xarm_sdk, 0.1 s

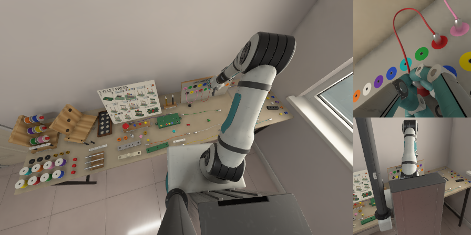R 662 -156 200, 44 8 -89, 88 16 45, 28, tips 0 28 100, 7 -1 144, 12 15 146, -12 14 145, -7 -2 144. Base. Camera 8 180 917, 48 -4 -88, -8 -100 0
arm.set_servo_cartesian([662.1, -156.1, 199.9, 153.4, 0.2, 100.2])
arm.set_gripper_position(151)
arm.move_thumb(0.0, 28.1, 100.2)
arm.move_index(6.9, -1.4, 143.8)
arm.move_middle(12.2, 14.9, 146.3)
arm.move_ring(-12.2, 14.4, 145.2)
arm.move_little(-7.1, -2.0, 143.9)
base.move(0.0, 0.0, 0.0)

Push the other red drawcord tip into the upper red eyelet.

arm.set_servo_cartesian([667.4, -156.3, 201.7, 151.3, 0.2, 100.2])
arm.set_gripper_position(64)
arm.move_thumb(0.0, 27.9, 100.8)
arm.move_index(-10.5, 2.5, 131.3)
arm.move_middle(7.4, 12.3, 144.8)
arm.move_ring(-6.9, 12.5, 143.4)
arm.move_little(11.8, -0.2, 130.0)
base.move(0.1, -0.1, 0.0)
